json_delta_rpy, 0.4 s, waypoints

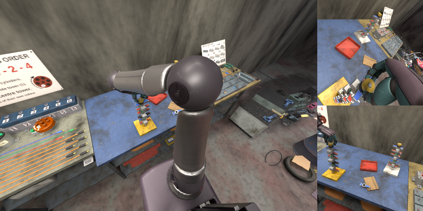R 506 71 1149, -1 1 -100, 51 -86 -1, 24, tips 14 26 124, 24 64 125, 6 66 125, -10 43 56, -22 42 51. Base. Head -19 48. Camera 17 129 1637, 63 -22 -75, -33 -94 0

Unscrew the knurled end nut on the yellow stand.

{"arm": {"position": {"x": -1.7, "y": -0.1, "z": 0.5}, "rotation": {"roll": 0.0, "pitch": 0.0, "yaw": 48.2}, "grip": 0.10, "thumb": {"thumb_x": 1.2, "thumb_y": 27.0, "thumb_z": -9.0}, "index": {"index_x": -2.2, "index_y": -12.6, "index_z": -4.0}, "middle": {"middle_x": -0.4, "middle_y": -13.2, "middle_z": -5.1}, "ring": {"ring_x": -0.1, "ring_y": 0.2, "ring_z": -0.1}, "little": {"little_x": 0.4, "little_y": 0.0, "little_z": -0.1}}, "head": {"pan": 0.1, "tilt": 0.0}}
